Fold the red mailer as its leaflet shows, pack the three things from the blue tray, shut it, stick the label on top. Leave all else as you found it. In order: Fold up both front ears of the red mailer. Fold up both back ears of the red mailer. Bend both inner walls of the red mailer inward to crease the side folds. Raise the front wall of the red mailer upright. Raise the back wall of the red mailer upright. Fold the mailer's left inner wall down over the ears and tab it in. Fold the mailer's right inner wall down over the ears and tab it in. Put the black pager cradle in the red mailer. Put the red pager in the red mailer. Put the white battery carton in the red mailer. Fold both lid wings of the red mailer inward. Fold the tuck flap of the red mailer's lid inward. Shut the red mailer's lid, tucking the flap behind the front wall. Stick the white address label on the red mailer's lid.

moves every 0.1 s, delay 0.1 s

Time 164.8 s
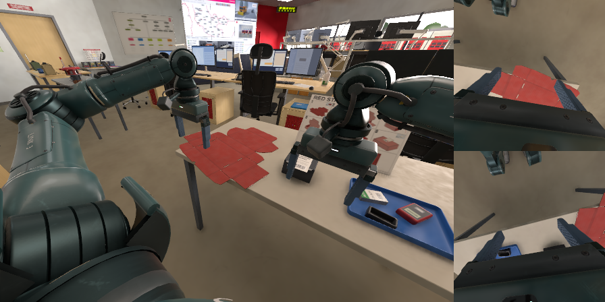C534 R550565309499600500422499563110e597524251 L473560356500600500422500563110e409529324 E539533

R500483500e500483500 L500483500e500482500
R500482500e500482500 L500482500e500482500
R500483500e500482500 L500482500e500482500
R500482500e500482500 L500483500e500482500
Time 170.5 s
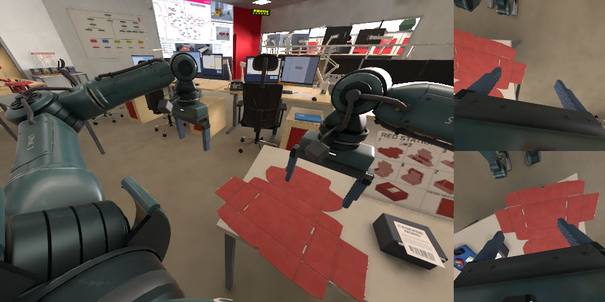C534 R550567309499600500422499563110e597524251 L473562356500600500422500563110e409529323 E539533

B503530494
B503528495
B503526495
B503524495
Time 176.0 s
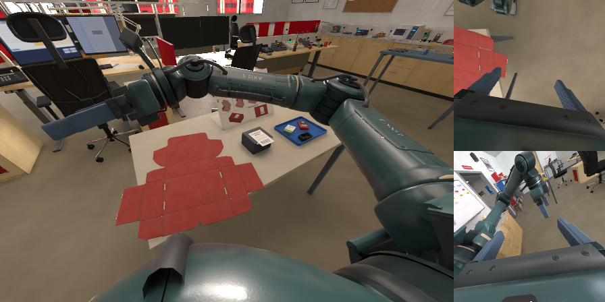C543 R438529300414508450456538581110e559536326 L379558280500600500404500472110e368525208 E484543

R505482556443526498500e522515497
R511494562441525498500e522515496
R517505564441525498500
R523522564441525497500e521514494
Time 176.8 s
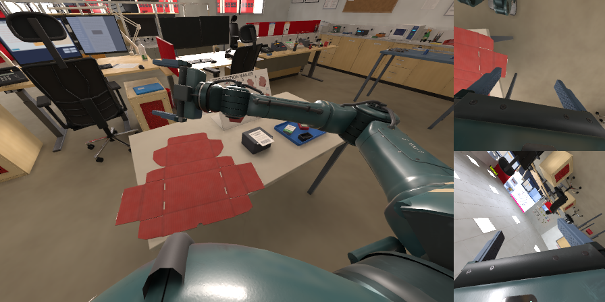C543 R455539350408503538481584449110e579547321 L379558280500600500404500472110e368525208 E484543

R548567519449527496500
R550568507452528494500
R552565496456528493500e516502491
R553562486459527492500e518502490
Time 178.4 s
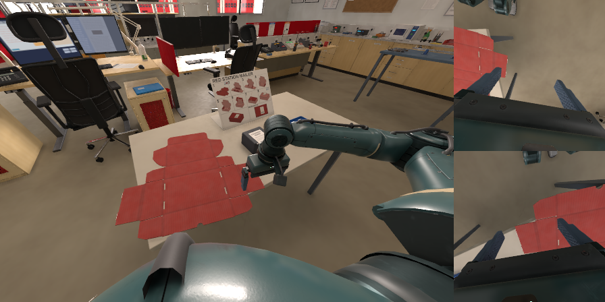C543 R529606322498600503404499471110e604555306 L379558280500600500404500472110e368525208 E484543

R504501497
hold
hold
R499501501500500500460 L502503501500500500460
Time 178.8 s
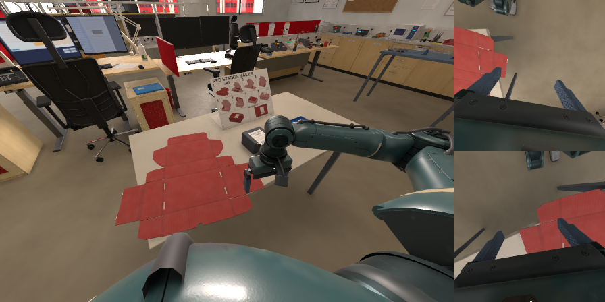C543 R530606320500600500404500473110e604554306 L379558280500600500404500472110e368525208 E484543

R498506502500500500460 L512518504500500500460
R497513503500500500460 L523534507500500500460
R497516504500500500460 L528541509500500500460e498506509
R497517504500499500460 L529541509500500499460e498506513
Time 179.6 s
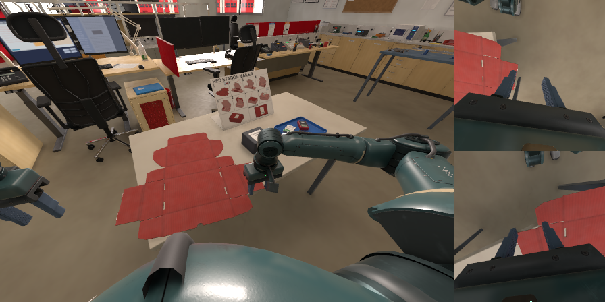C543 R528618323500600500404500473047e601559307 L398587286499600499404499473049e367527217 E484543

R496524502500500500460 L529541508501500499460e502505528
R497524501501500500467 L528541508500500499464e504507533
R498516501 L528541509
R499507501500500500500 L528540509
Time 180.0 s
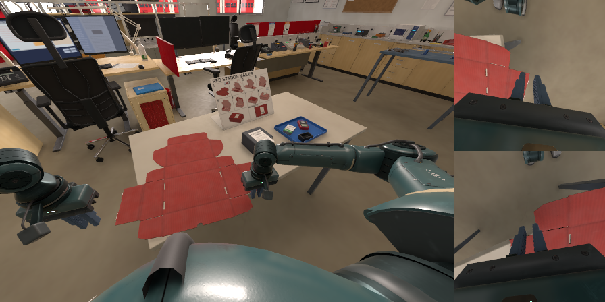C543 R526627324500600500404500473015e600563307 L409603290500600499404500473018e368528231 E484543

L523538508
L517536506
L510532504
L505527503
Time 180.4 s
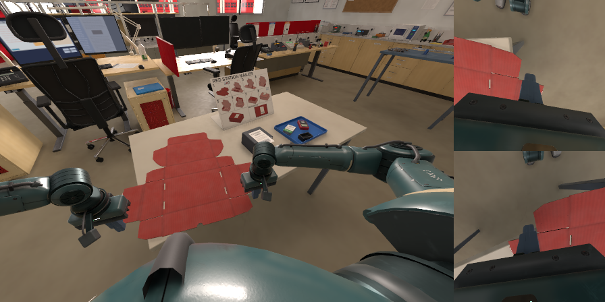C543 R526629324500600500404500472000e599564307 L420622294500600499404500473000e372533246 E484543

L502517502e501513505
L500507501e499510499
hold
L500500500500501500500
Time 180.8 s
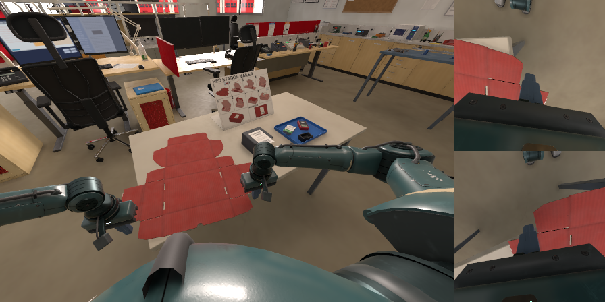C543 R526629324500600500404500473000e599564307 L421629295500600500404500473000e373539249 E484543

L500499500
hold
R501502500 L500502500
R501512502 L500512504
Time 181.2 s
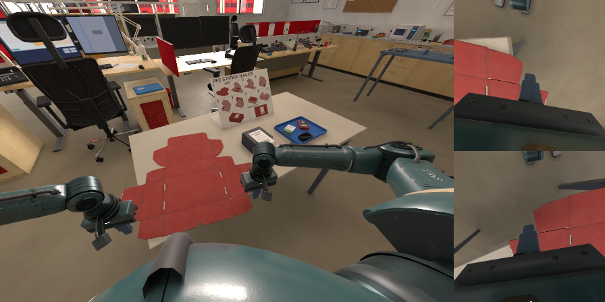C543 R526629324500600500404500473000e599564307 L421629295500600500404500473000e373539249 E484543

R501522503500501500500 L500521507
R500520503 L500519505
R499512501 L500511502
R497504499 L502504501
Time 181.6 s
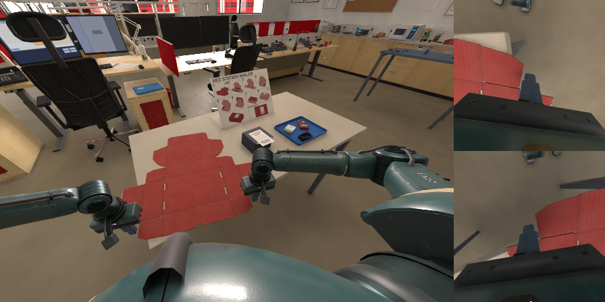C543 R526636325500600500404500474000e598567306 L421636296500600500404500473000e375542252 E484543

R495501498 L505501501
R494500498 L507500502
R494499499 L506499501
R495494499 L505494501
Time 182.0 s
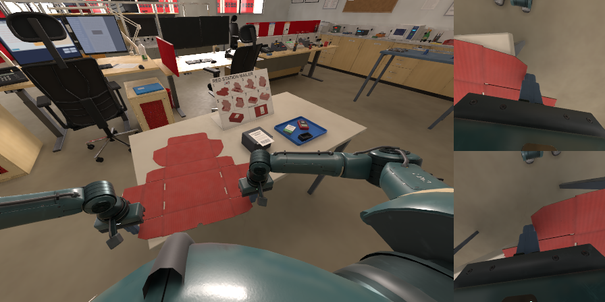C543 R525637325500600500404500474000e597568307 L422637297500600500404499473000e375543253 E484543

R495488498 L505488502
R493484498 L506484502501500499500
R491482498 L508482502
R489480498 L510481503
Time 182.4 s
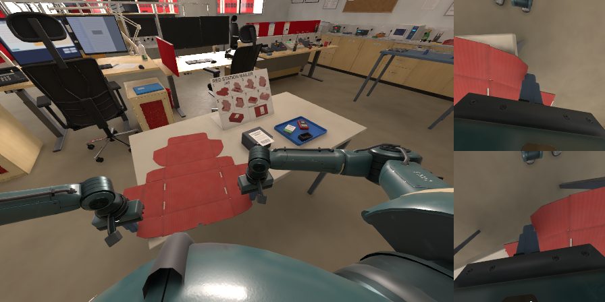C543 R524632324501600500404501474000e596567308 L423632297499600500404499473000e375542253 E484543

R490482497 L509482503
R502492500 L498492500e496494495
R514505504 L485505496e494498488
R513519504 L486518496
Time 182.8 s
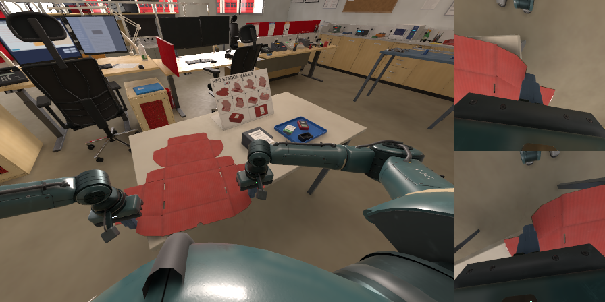C543 R524627324500600500404500473000e596565308 L424627297500600500404500473000e375539252 E484543

R506527501 L495526498
R497519500 L504519501
R491505498 L509505503
R491491497 L509492502
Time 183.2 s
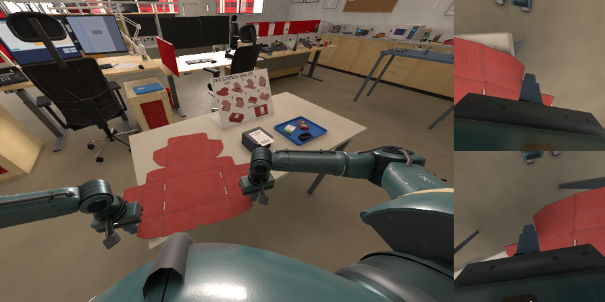C543 R525635325500600500404500473000e597567306 L422635297500600500404500473000e375542252 E484543

R492483498 L507483502
R489479497 L510478503
R486478497 L513479504
R483481496e494498506 L516482504e505490509
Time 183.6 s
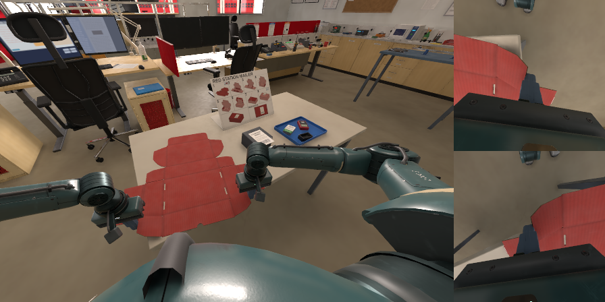C543 R521628324500600500404500473000e595567308 L426628298499600500404499473000e375540253 E484543

R481484495e485498510 L519484505
R478489494e481499512 L522488506
R476494494 L523494506
R476498494 L524498507
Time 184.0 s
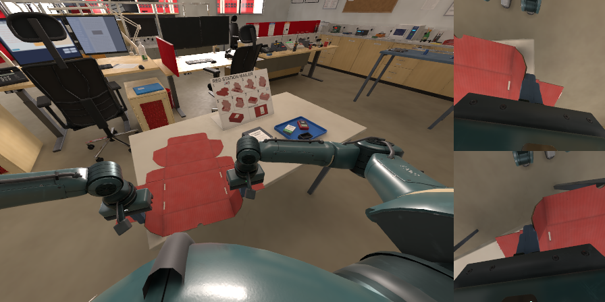C543 R513622321500600500404500473000e589566312 L434621300500600500404500473000e378537258 E484543

R476503493 L525503506
R475507493 L525507506e516505521
R476510494 L523510507e518504522
R480514495 L521515506
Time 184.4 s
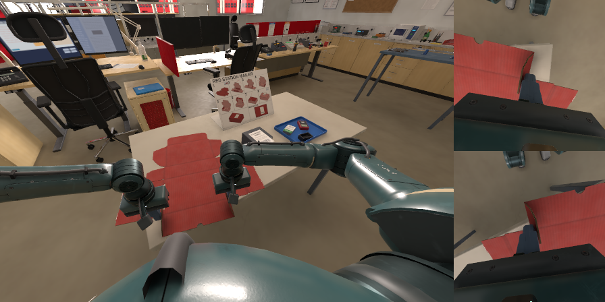C543 R502623318500600500404500473000e579569316 L445623303500600500404500473000e385539267 E484543

R483519495 L517518505
R487521496 L512520503
R492519498 L508519502
R497511499 L504512501
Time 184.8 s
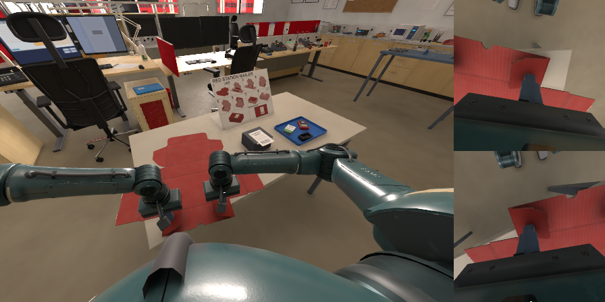C543 R495630317500600500404500474000e571573316 L451630305500600500404500473000e391543274 E484543

hold
hold
hold
R510479503 L490478497
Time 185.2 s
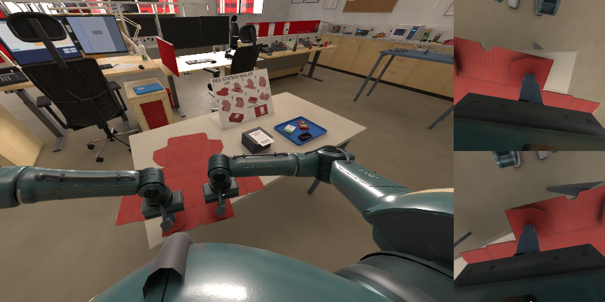C543 R495633316500600500404500473000e570575315 L452633305500600500404500473000e393545275 E484543

R519458506 L480458496
R521454511e521474505 L475455499e479471477
R522463518 L472463504
R522479532 L465479516
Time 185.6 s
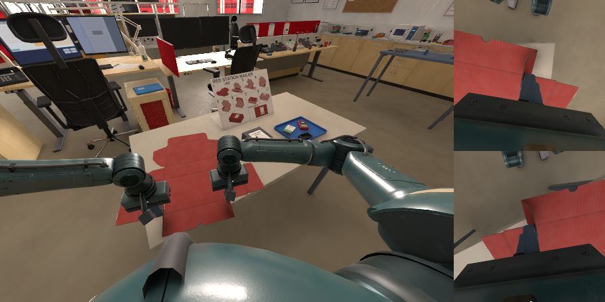C543 R502617320499600500404499473000e577568317 L444617305500600501404500473000e386537268 E484543

R522493544 L459494527
R518502550 L459503534
R512507551 L463507538
R506511551 L468512541e508507511
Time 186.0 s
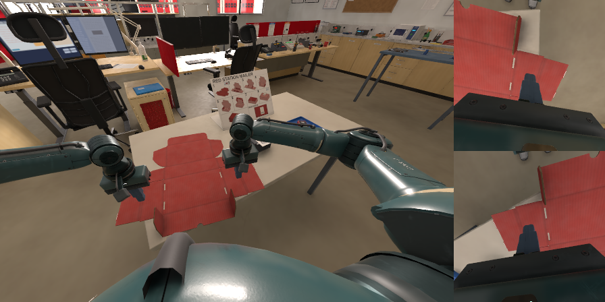C543 R511615340500600499404499473000e583562317 L426615317500600500404500473000e381535262 E484543

R502514552 L472515544e514510519
R500516553 L473516546e518513522
R500516553e471499509 L473516546
R499515550 L475515543501500501500
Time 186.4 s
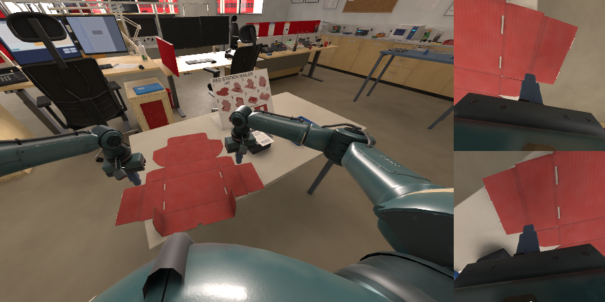C543 R512620363500600499404499473000e576562319 L413620336501600499404500473000e387539269 E484543

R499513548 L477514541
R499510532 L484511528
R499504513
L500500501
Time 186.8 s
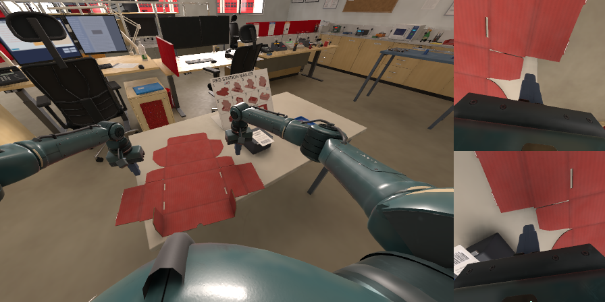C543 R512626379500600499404499473000e561561322 L405626350501600499404500473000e398547279 E484543

hold
hold
hold
R499517499 L501516500
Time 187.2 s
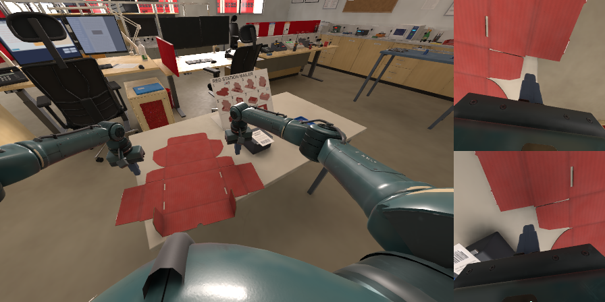C543 R512625379500600500404500473000e560561322 L405626350500600500404500473000e398547279 E484543

R498531498 L501530500
R498527499 L501527500
R499514500 L501514500
R497505499501500500500 L504505500
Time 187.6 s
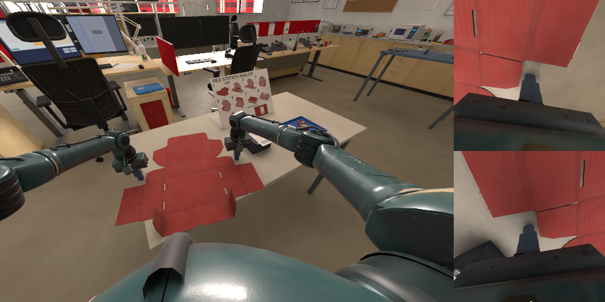C543 R511635379500600499404500473000e558565321 L405635350500600500404500473000e401553280 E484543

R495501499 L506503501
R493500499 L509503502
R494499499 L511502502
R496494499 L509497501
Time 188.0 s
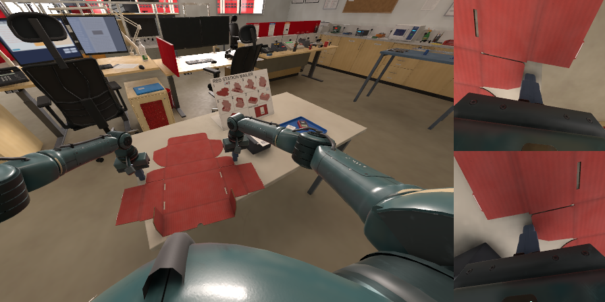C543 R509636378500600500404500473000e556566321 L407635351499600500404499473000e402554281 E484543

R497489499 L506492501
R494484499 L506485502
R492482498 L508481502
R490481497 L510480503e498487501
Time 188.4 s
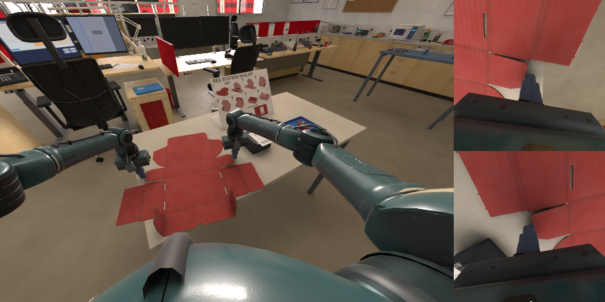C543 R509631378501600500404501474000e557565322 L408631351499600500404499473000e401552281 E484543

R490483497 L510483502e499488502
R502494500 L499494499e497494500
R515508504 L487507496
R514521504e504505498 L486520496
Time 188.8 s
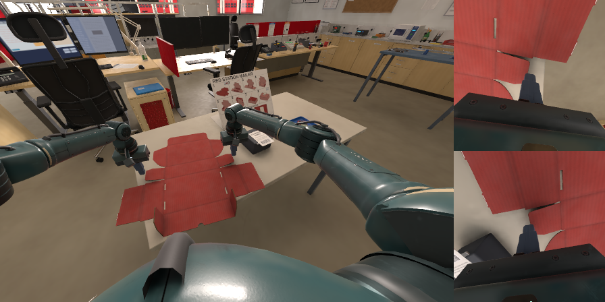C543 R507626378500600500404500473000e558562323 L409626351500600500404500473000e400547281 E484543

R505527501 L495527498
R496519499 L504520501
R491505498 L509505503
R492491498 L508491503
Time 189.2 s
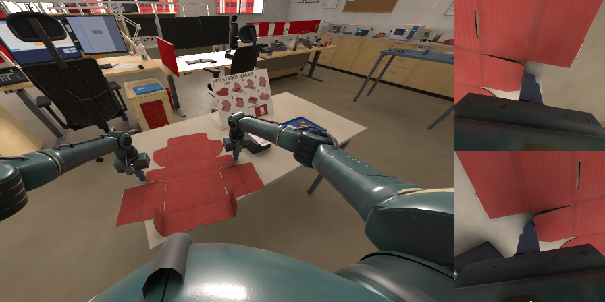C543 R509635378500600500404500473000e557566321 L407635351500600500404500473000e402553280 E484543

R493483498 L507483502
R490479497 L511479503
R487479496 L514479503
R483481496 L517481504
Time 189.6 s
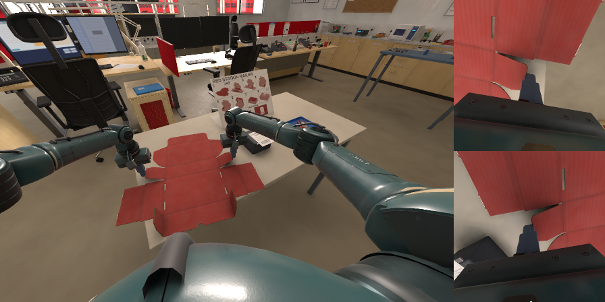C543 R506628378500600500404500473000e557563322 L410628352499600500404499473000e401550281 E484543

R480484495 L520484505
R477489494 L523489506
R475494494 L525495507
R475499494 L525500507
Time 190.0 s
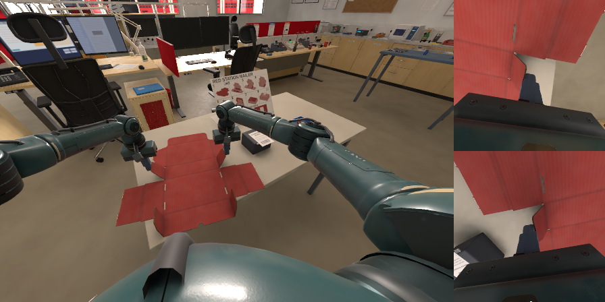C543 R498622375500600500404500473000e553561323 L419622354500600500404500473000e403546283 E484543

R475503493 L525503507e518499510
R476507493 L525507506e519502510
R477510494 L523509507
R479515495 L521515505
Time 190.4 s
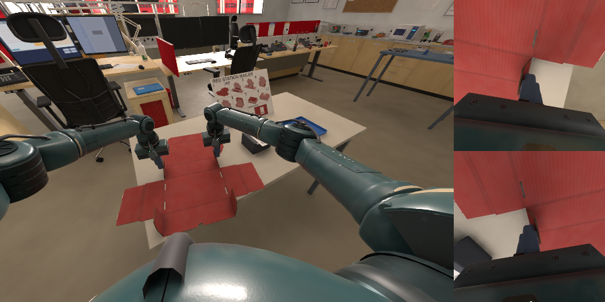C543 R487623372500600500404500473000e544561322 L430623357500600500404500473000e411546287 E484543

R483519495 L517519505
R488520497 L512520504
R492519498 L508519502
R496512499 L504512501
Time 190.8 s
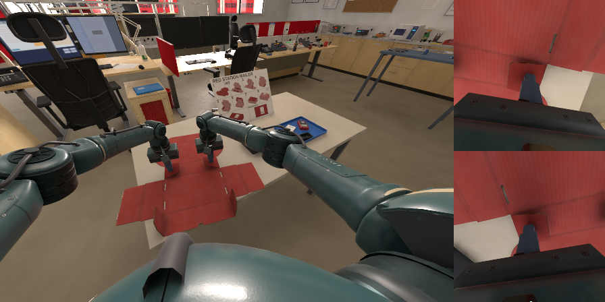C543 R480631370500600500404500473000e535564320 L436631359500600500404500473000e419552289 E484543

hold
hold
hold
R509481503e516490508 L491482498
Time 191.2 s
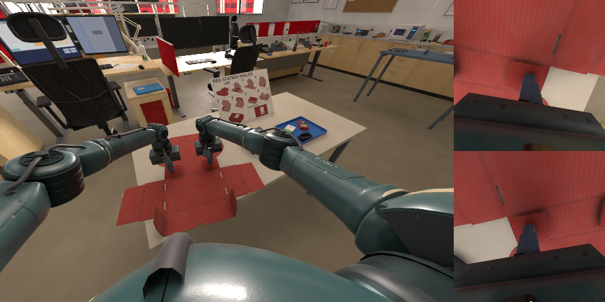C543 R480633370500600500404500473000e533565319 L437633359500600500404500473000e421554290 E484543

R517462505 L483463495
R522456504 L479455493
R523462501 L478461490e471474489
R532476497 L473475481e466478484
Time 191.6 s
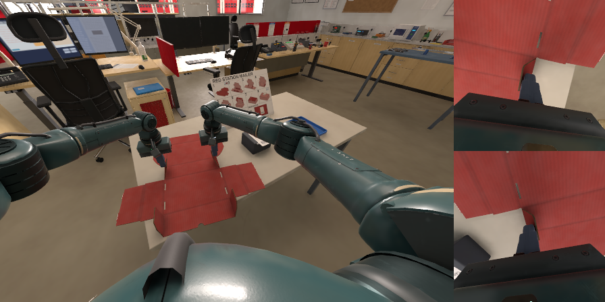C543 R487618372500600500404500473000e543559323 L430618357500600501404500473000e411546287 E484543

R541490491 L469490471e460484476
R545500487 L468499466
R545504486 L468503465
R545510486 L468510465
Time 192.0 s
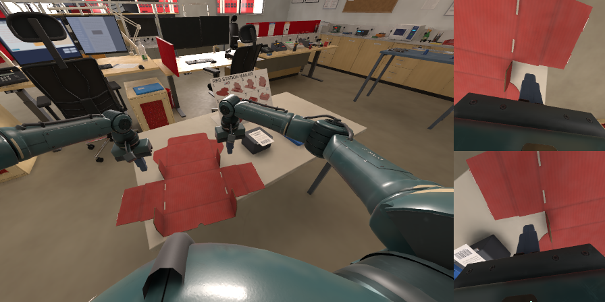C543 R505614368500600501404500473000e563559323 L416614344500600501404500473000e395538277 E484543

R544514486 L469513466
R544517486e541502485 L470516466e476501470
R544517486499500500500 L470517466e478501471
R543517486 L470517466e480504469
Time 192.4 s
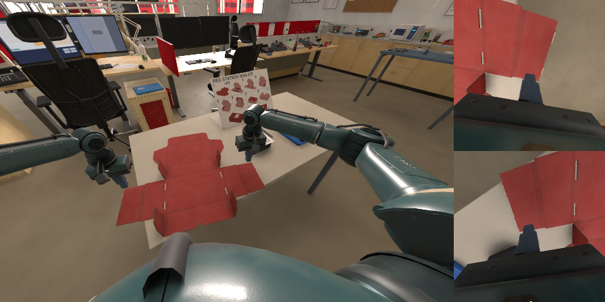C543 R525620362500600501404500473000e583561317 L403620328500600501404500473000e382539263 E484543

R540517487 L472516468e483504471
R524510492 L483510481
R508503498
hold
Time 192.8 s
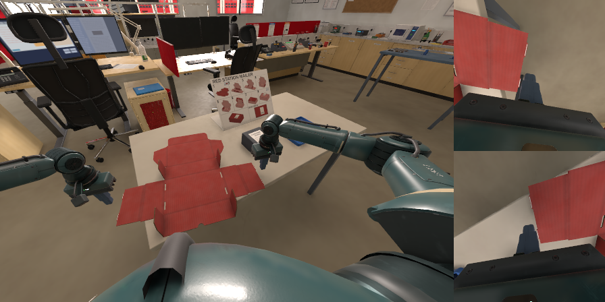C543 R538626357500600500404500473000e596561310 L393626318500600501404500473000e374540252 E484543

hold
R500510500 L501511500
R501520500 L502521500
R501522500 L502523499
